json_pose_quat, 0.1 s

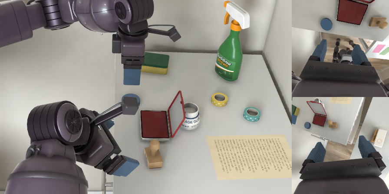R 707 -58 185, 57 42 -70, 46 -88 -15, 94. L 744 233 157, 1 -1 -100, -1 -100 1, 71. Camera 698 -687 816, 7 78 -63, 100 -4 6
{"right": {"position": [0.707, -0.058, 0.185], "rotation": [0.159, -0.902, -0.192, -0.351], "gripper": 0.094}, "left": {"position": [0.744, 0.233, 0.157], "rotation": [0.005, 1.000, -0.003, 0.004], "gripper": 0.071}}

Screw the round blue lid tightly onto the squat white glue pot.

{"right": {"position": [0.708, -0.058, 0.183]}, "left": {"position": [0.780, 0.227, 0.147], "rotation": [0.005, 1.000, -0.003, 0.003]}}
